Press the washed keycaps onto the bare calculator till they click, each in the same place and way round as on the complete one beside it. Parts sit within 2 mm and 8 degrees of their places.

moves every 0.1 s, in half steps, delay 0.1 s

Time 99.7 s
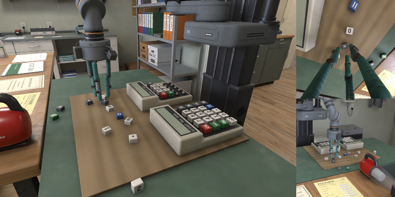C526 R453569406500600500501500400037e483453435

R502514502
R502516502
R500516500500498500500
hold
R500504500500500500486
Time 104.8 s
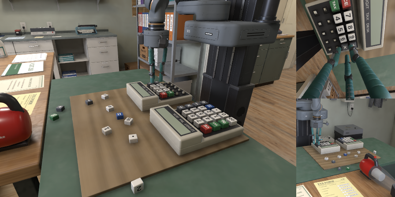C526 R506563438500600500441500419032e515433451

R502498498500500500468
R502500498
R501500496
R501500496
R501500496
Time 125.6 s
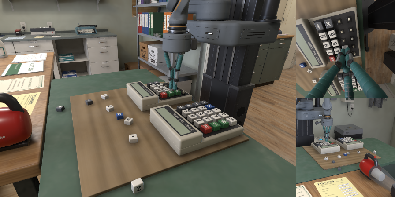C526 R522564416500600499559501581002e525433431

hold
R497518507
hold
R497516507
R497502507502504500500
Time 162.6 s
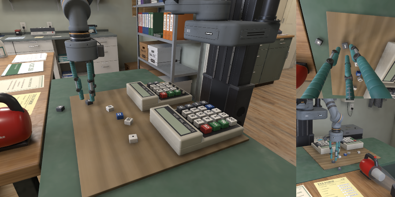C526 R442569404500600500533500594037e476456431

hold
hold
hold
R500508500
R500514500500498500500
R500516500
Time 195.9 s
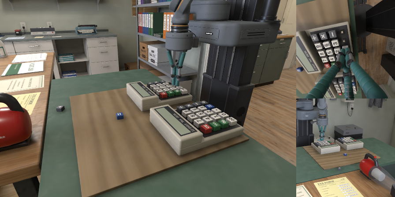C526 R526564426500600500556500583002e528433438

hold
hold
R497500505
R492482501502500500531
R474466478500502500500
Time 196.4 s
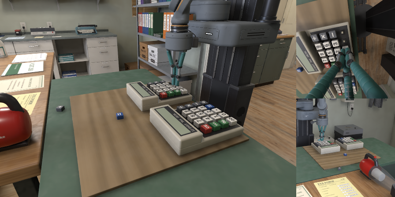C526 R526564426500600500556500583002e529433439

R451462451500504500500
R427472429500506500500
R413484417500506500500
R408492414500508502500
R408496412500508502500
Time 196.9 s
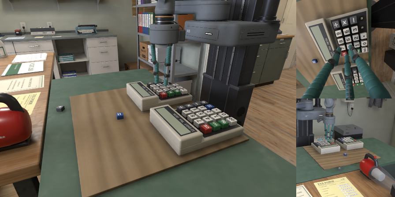C526 R509557410501600500560499580035e519430438

R408500412500506502500
R408504412498506502500e448540454
R408514414498508502500e450550454
R413524417498508502500
R427540429498506502500
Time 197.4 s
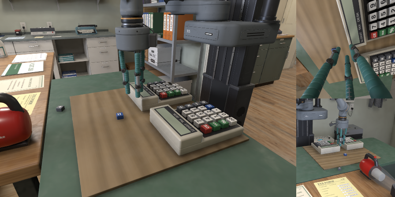C526 R484558387501600501566498575037e503440424

R444552447498504502500
R469546471496504503500
R488532490
R498518498499502504500
hold
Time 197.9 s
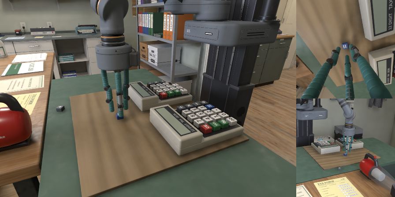C526 R473569377501600500568499573037e495454413

hold
hold
hold
R502508500
R502516498
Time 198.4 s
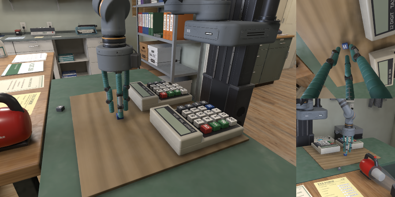C526 R473569377500600500569500573037e495454413

R502518498
R500514500
R500508500
R500504500500500500486
hold
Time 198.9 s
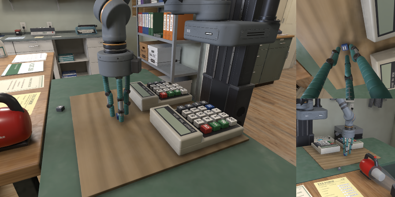C526 R474573377500600500569500573037e495457412

hold
hold
hold
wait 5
R500496500
R502480502
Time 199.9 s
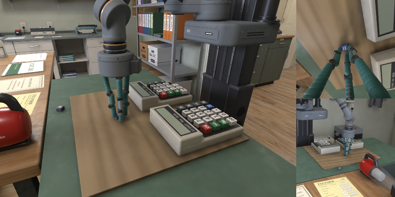C526 R474573377500600500569500573027e495457412

R505460505
R520434521500498498500
R540418544500496498500
R560434567500496500500
R577462584502494500500
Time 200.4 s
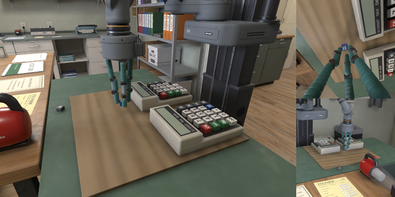C526 R478560381500600499568501574027e499445419

R584484591
R584496591502496498500e553466562
R585500593502494498500
R587500595502494498500
R585502593502494498500
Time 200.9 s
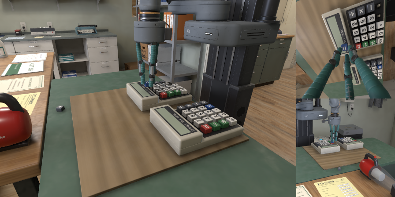C526 R500554405499600499564501577027e514431436

R582506590
R575510583502496498500
R562514569502496498500
R542516546504496497500
R522516525
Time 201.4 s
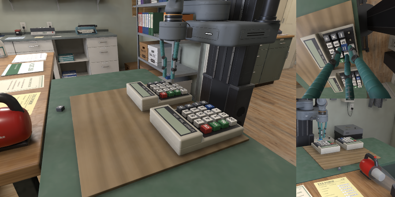C526 R521556428499600499560501580027e527426446

R508510511
R502504502
hold
R500500500
hold
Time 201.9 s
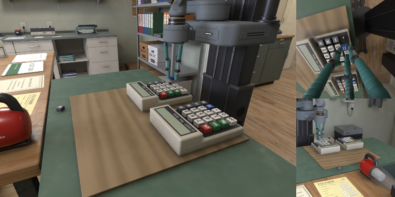C526 R524558431500600500560500580027e528427445

hold
hold
R502512500500496500500
R504522499
R502524498498496500500
R500520498e503518491
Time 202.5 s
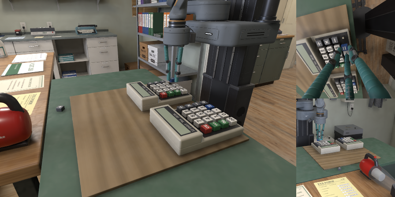C526 R525561431500600500558499581027e528429443

R500512500500500500500e504510501
R500504502500500500510e505506505
R500500500500500500505e503502506
hold
hold
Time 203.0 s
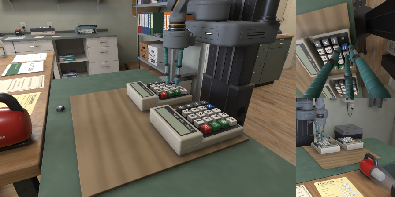C526 R525563431500600500557500582032e528432443

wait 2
R500498500
R500496502
R498498502500500500468
R499500504
R499500504
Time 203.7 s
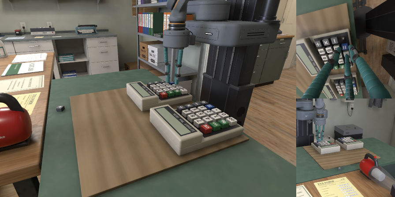C526 R524563431500600500557500582030e528431443

R498500502
R498500502
R498504502
R497508505
R495510507
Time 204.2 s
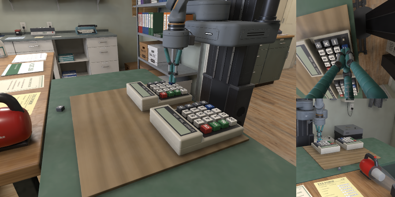C526 R524563432500600500557500582002e528431444

R496508511
R497510507
R499516504
R499518504
hold
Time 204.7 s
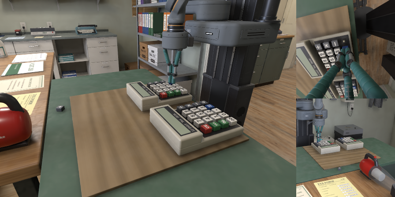C526 R523565433500600499558501582002e527432443

hold
R499498504502504500500e508498513
R492482501502508500531e509488527
R466470492500520500500e489480528
R437468478498534500500e460478513
R407480467500548500500
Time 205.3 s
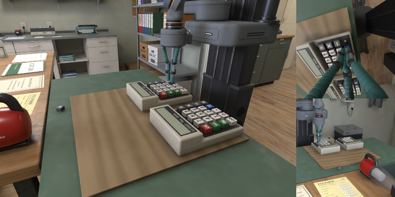C526 R520561433500600500564500577010e526430448

R386492461500558500500
R380500460500562500500
R382504461500564502500
R380506462500564502500
R380508460498562502500
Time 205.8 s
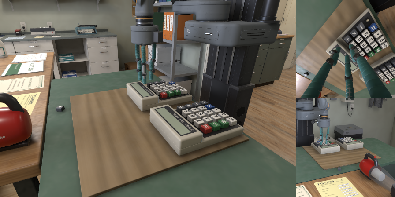C526 R491559423501600500594499534037e508434446

R380510460498562502500
R382510459499562504500e438550480
R382508459499562504500e440554480
R382508459498562502500
R380510460498562502500
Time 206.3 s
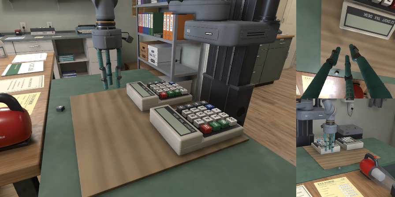C526 R459561412500600500597500475037e489446441

R379514458499564504500
R381516457499564504500
R385518459498562502500
R397524465498556502500
R414530470499550504500
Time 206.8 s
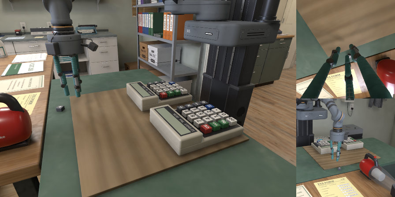C526 R426564402500600500566500424037e470464431

R444528479499536504500
R472524489499522504500
R489514496501512504500
R496506499
hold
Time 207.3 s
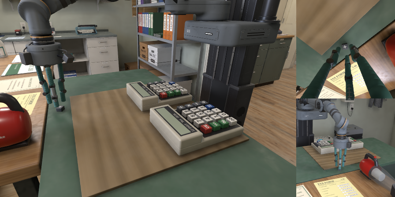C526 R414571397499600499540500408037e464479424

hold
hold
hold
R498508500
R498514500
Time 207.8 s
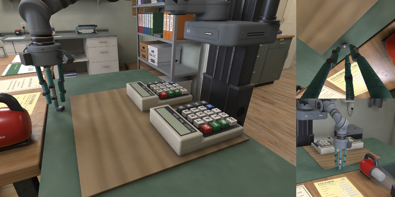C526 R413571397498600500540500408037e464479424

R498516502
R498516502
R500510500
R500504498500500500486
hold
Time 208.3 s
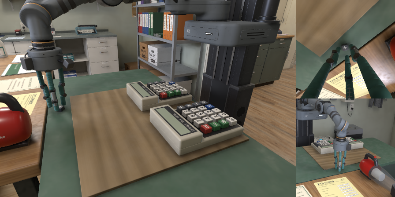C526 R413575397498600500540500408037e464482423

hold
hold
hold
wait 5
R500498500500502500500
R504482501500504498500
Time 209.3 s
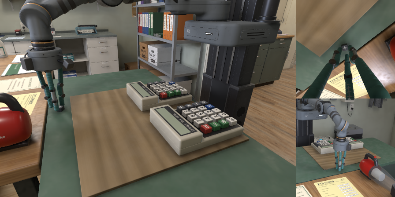C526 R413575397498600500540500408027e464483423

R511462504500510498500
R531450513500522500500e515432530
R555446523500532500500
R576448532498544498500
R596458539497560496500
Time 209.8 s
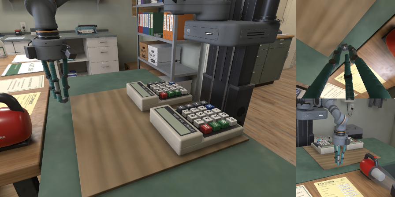C526 R419565400497600500525501403027e467469429

R611472542499572496500
R615482545499576494500
R618488547499578494500
R618492547499578496500e574452544
R618494547501578496500
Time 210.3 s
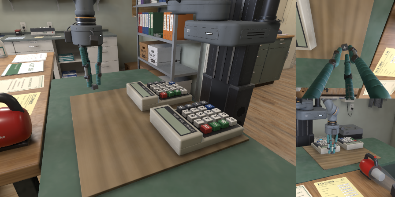C526 R448557412498600499460498408027e485447442

R618494547499578494500
R615496545499578496500
R615496545501578496500
R616496547501578496500
R616496547499578496500
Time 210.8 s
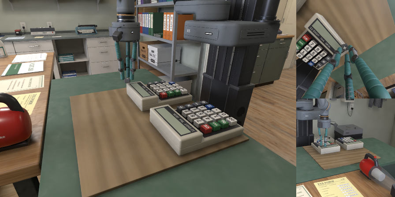C526 R480556425498600500409498459027e506436452

R615498545499578496500
R615500545501578496500e563470514
R609504544501574496500e554472507
R594508539501568496500e554486509
R572512530499556494500e544502511
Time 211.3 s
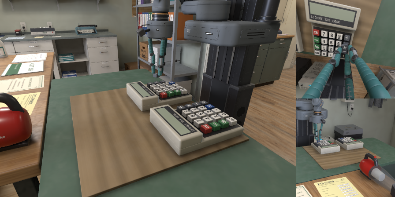C526 R511555437499600500405499530027e525428458

R546514521497540494500e519506505
R520514511497522496500
R504510501499510496500
hold
R500500500
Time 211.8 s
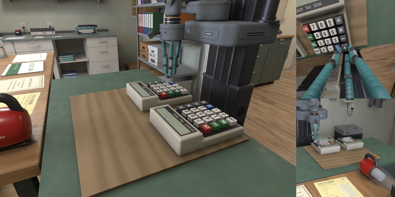C526 R522558442502600498419503559027e531428459

hold
hold
hold
hold
hold
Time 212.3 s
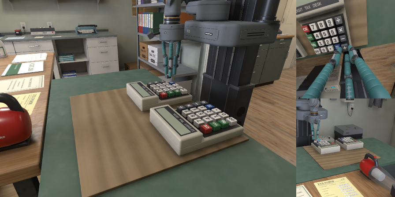C526 R522558442502600498419503559027e531428459

hold
R502504500
R506510499e494504487
R510516496500500502500e481504463
R504518497503502504500
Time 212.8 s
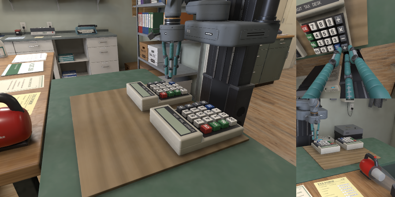C526 R523559442502600498419503559027e531429458

R498518498505502503500
R498518500
R500512502
R502504502500498500510
R500500500500498500505
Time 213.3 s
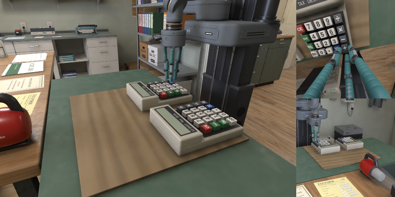C526 R523564442500600500420500560027e527431449

hold
hold
hold
R502498500
R500496500
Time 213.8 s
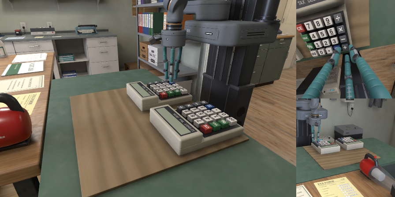C526 R523564442500600500419500559032e527431449

hold
R498500498500500500468
R498500498
R496500499
R496500499
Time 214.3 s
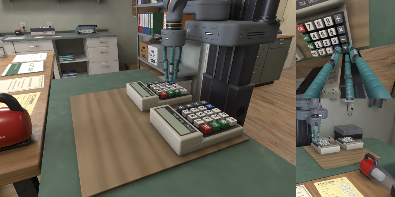C526 R523563441500600500419500559028e526431449

hold
R498504498
R495508497
R491508495
R489508496
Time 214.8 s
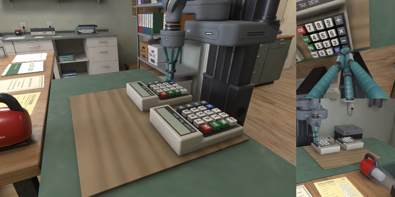C526 R522564441500600500419500559002e525432448

R493514497
R496520499
hold
hold
R493496497
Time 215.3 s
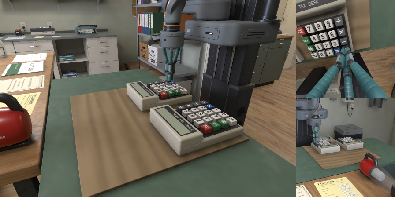C526 R522565441500600500419500559002e525432448

R495470497500500500540
R498442498498502498540
R502452502500500498540
R502482502500500500540
R500498500500500500540
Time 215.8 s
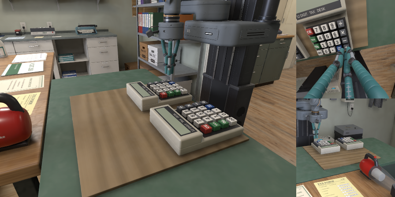C526 R521556441501600499419501559014e524424451

R500500500502500500540
R502500502500500500538
R500500500500500500500
hold
R500500500
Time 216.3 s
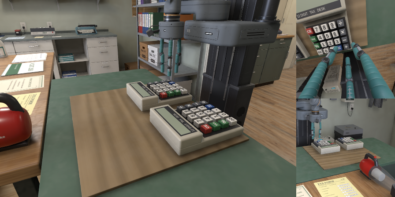C526 R521556441501600499420501559059e524424451

hold
hold
hold
R485488492498500498500
R465472484497500496500
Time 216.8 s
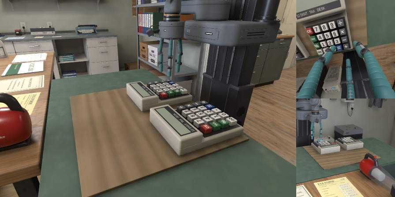C526 R521556441501600499420501559070e524424450

R441452476497500496500
R424436468500498498500
R419430465e474458517
R425432466505502505500e490466504
R443448475e500476498
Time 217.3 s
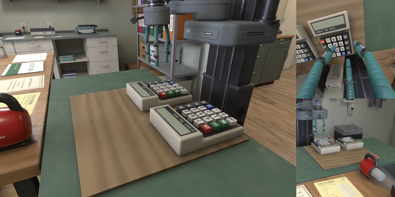C526 R505542434504600497419505559070e516414456

R463466484e502490502
R480484491e501502506
Re500500502
hold
hold
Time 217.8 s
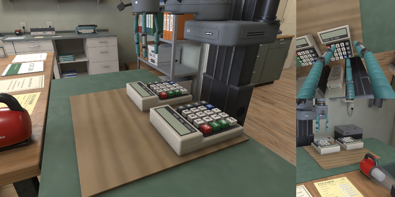C526 R496533430501600499420501560070e516411457

R500500498
hold
hold
hold
hold
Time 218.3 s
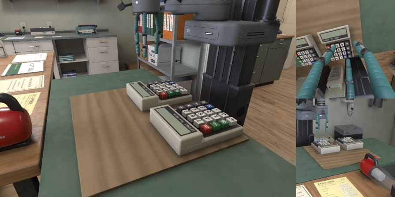C526 R496533430501600499420501560070e516411457

hold
hold
hold
hold
hold
